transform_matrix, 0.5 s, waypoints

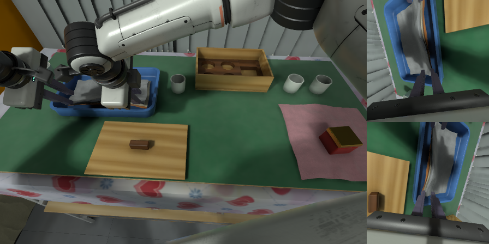R 541 38 78, 47 -12 -87, 85 -20 48, 18. L 594 241 69, 47 -11 -88, -85 21 -48, 18. Base. Head -12 53. Camera 142 -16 458, 58 -13 -80, -22 -98 0
right matrix: 0.237 0.851 0.469 0.541 0.971 -0.205 -0.120 0.038 -0.006 0.484 -0.875 0.078; gripper: 0.018
left matrix: -0.237 -0.853 0.466 0.594 -0.972 0.210 -0.110 0.241 -0.004 -0.479 -0.878 0.069; gripper: 0.018
base: 0.000 0.000 0.000
head: -0.217 0.930

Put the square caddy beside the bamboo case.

right matrix: 0.355 0.832 0.427 0.500 0.935 -0.326 -0.142 -0.002 0.022 0.449 -0.893 0.119; gripper: 0.023
left matrix: -0.237 -0.853 0.465 0.578 -0.972 0.209 -0.111 0.244 -0.003 -0.478 -0.878 0.100
